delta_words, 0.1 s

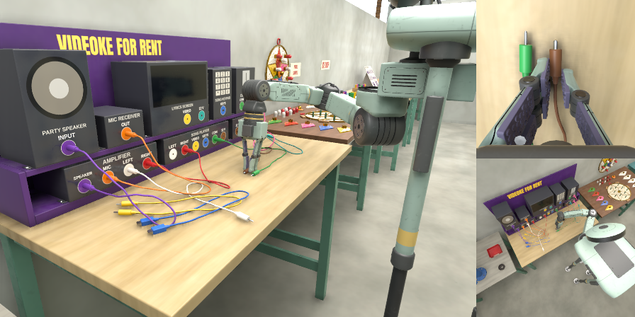R 40 349 1013, -7 99 -14, -88 0 47, 13. Base. Camera 369, 0 31 95, 100 -1 0

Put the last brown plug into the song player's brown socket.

R left 1 up 10 away 3 tipaway 0 close 13
